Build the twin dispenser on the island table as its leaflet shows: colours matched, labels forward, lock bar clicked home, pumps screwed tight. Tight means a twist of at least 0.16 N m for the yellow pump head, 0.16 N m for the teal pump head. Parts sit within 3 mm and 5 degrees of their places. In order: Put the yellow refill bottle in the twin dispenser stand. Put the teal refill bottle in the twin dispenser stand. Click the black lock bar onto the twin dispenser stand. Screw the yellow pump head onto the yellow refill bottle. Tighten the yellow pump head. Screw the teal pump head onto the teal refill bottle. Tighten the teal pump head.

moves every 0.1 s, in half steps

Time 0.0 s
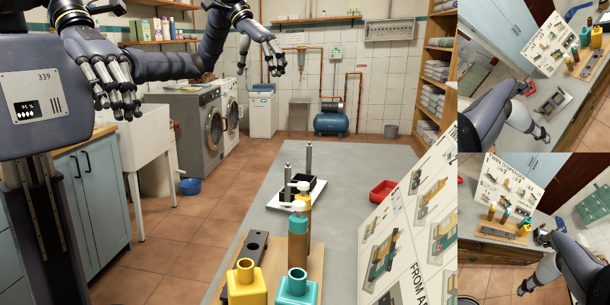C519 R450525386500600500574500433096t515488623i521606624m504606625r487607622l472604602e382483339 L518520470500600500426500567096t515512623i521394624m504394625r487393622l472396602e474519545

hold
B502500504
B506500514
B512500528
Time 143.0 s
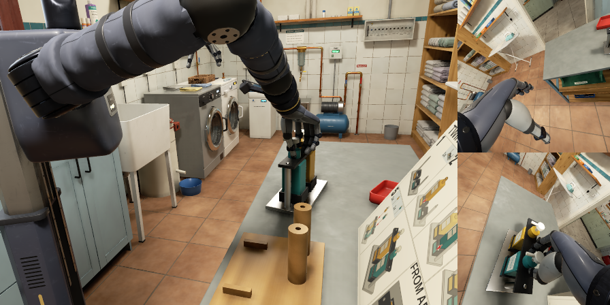C519 R539569447500600500570500572024t506526623i523567626m504564625r487559622l472561609e497489360 L475520573500600500402500480096t515512623i521394624m504394625r487393622l472396602e388519582

R498498500t502497500i500504500m500504500r500505500l500505500
Rt504493500i499508499m500508500r500510500l500512500
Rt506490500i499510499m500511500r500516500l500515500
Rt506492501r500514500l500513500
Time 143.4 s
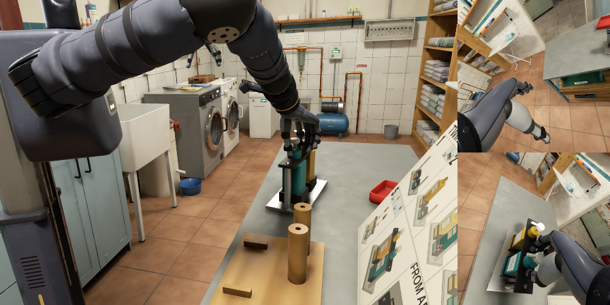C519 R539569447500600500570500571042t511518623i521576625m504574625r487573622l472575609e497489360 L475520572500600500402500480096t515512623i521394624m504394625r487393622l472396602e388519582

Rl501508500
R501500498t503499501i500501500m500502500
hold
hold
hold
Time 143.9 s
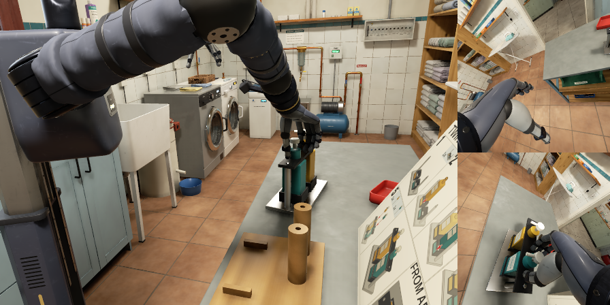C519 R539569447500600500570500571047t515516625i521578625m504578625r487578622l473581609e497489360 L475520572500600500402500480096t515512623i521394624m504394625r487393622l472396602e388519582

R500484500
R500468500
R498448500
R496432501
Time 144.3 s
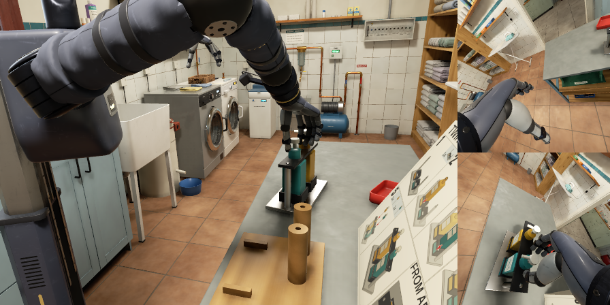C519 R539562447501600500570500571047t515516625i521578625m504578625r487578622l473581609e495486359 L475520573500600500402500480096t515512623i521394624m504394625r487393622l472396602e388519582

R494420501500494500500
R490420502500488500500e481470490
R485434506500478500500
R477450508500470500500
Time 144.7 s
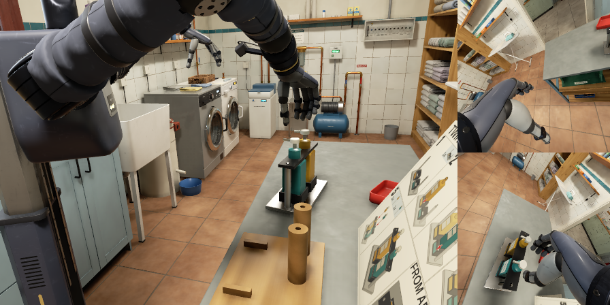C519 R537546448501600500563499578047t515516625i521578625m504578625r487578622l473581609e492481356 L475520573500600500402500480096t515512623i521394624m504394625r487393622l472396602e388519582

R477462508500468500500
R477468508500470500500
R479474507499472502500
R481476507499476502500
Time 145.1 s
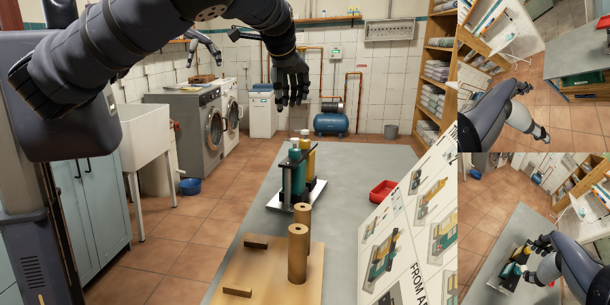C519 R532538450501600500543500590047t515516625i521578625m504578625r487578622l473581609e492483354 L475520572500600500402500480096t515512623i521394624m504394625r487393622l472396602e388519582

R486482503500482500500
R490488502500488500500
R494494501500494500500
R500498500500498500500
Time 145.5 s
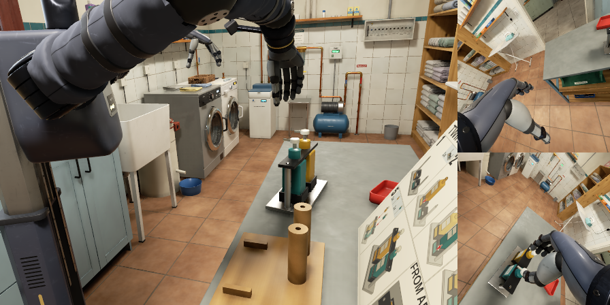C519 R529535451501600499534500594047t515516625i521578625m504578625r487578622l473581609e492484354 L475520572500600500402500480096t515512623i521394624m504394625r487393622l472396602e388519582

hold
R500500500
hold
hold
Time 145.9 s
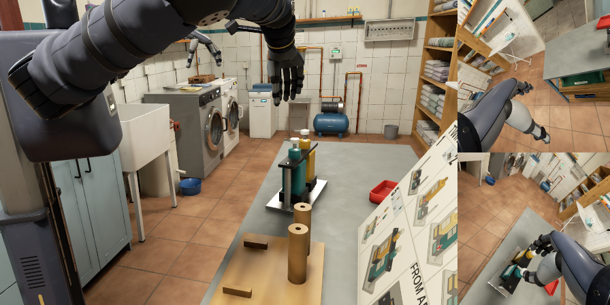C519 R529535451501600500534500594047t515516625i521578625m504578625r487578622l473581609e492484354 L475520573500600500402500480096t515512623i521394624m504394625r487393622l472396602e388519582

hold
hold
hold
hold
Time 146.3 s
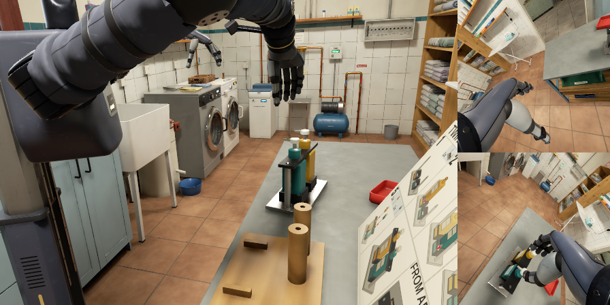C519 R529535451501600500534500594047t515516625i521578625m504578625r487578622l473581609e492484354 L475520573500600500402500480096t515512623i521394624m504394625r487393622l472396602e388519582

done
